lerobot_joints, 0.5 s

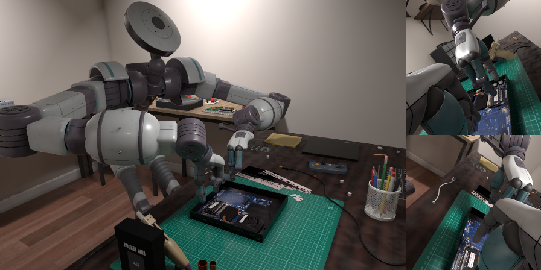R joints 123 51 -93 107 119 -64 -57, 646 -111 813, -3 0 -100, -26 97 1, 31, tips 21 22 153, 22 93 154, 9 55 93. L joints 95 55 -70 131 46 -41 31, 635 11 824, 24 -31 -92, -57 72 -40, 0, tips 29 -54 100, 26 -59 153, 8 -54 93. Torso joints 280. Base. Camera 1281 -628 1273, -75 59 -31, 62 78 -3
{"right_j1.pos": 123.1, "right_j2.pos": 51.0, "right_j3.pos": -92.6, "right_j4.pos": 106.8, "right_j5.pos": 118.6, "right_j6.pos": -64.1, "right_j7.pos": -57.3, "right_grip.pos": 26, "right_thumb_x.pos": 21.3, "right_thumb_y.pos": 22.3, "right_thumb_z.pos": 152.9, "right_index_x.pos": 21.8, "right_index_y.pos": 93.2, "right_index_z.pos": 154.4, "right_middle_x.pos": 9.0, "right_middle_y.pos": 54.7, "right_middle_z.pos": 92.5, "left_j1.pos": 95.3, "left_j2.pos": 55.1, "left_j3.pos": -70.2, "left_j4.pos": 131.2, "left_j5.pos": 45.8, "left_j6.pos": -41.1, "left_j7.pos": 31.4, "left_grip.pos": 0, "left_thumb_x.pos": 29.3, "left_thumb_y.pos": -53.7, "left_thumb_z.pos": 100.1, "left_index_x.pos": 26.1, "left_index_y.pos": -59.1, "left_index_z.pos": 153.4, "left_middle_x.pos": 8.2, "left_middle_y.pos": -54.4, "left_middle_z.pos": 93.4, "t1.pos": 280.1, "forward.pos": 0.0, "left.pos": 0.0, "turn_left.pos": 0.0}

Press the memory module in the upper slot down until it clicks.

{"right_j1.pos": 122.4, "right_j2.pos": 57.0, "right_j3.pos": -90.9, "right_j4.pos": 103.7, "right_j5.pos": 121.9, "right_j6.pos": -60.7, "right_j7.pos": -58.7, "right_grip.pos": 27, "right_thumb_x.pos": 21.5, "right_thumb_y.pos": 21.8, "right_thumb_z.pos": 152.9, "right_index_x.pos": 21.4, "right_index_y.pos": 93.4, "right_index_z.pos": 154.2, "right_middle_x.pos": 9.0, "right_middle_y.pos": 54.8, "right_middle_z.pos": 92.7, "left_j1.pos": 95.3, "left_j2.pos": 55.1, "left_j3.pos": -70.2, "left_j4.pos": 131.2, "left_j5.pos": 45.9, "left_j6.pos": -41.1, "left_j7.pos": 31.4, "left_grip.pos": 0, "left_thumb_x.pos": 29.5, "left_thumb_y.pos": -54.8, "left_thumb_z.pos": 99.2, "left_index_x.pos": 25.9, "left_index_y.pos": -60.3, "left_index_z.pos": 153.4, "left_middle_x.pos": 8.1, "left_middle_y.pos": -54.2, "left_middle_z.pos": 93.9, "t1.pos": 280.1, "forward.pos": 0.0, "left.pos": 0.1, "turn_left.pos": 0.0}
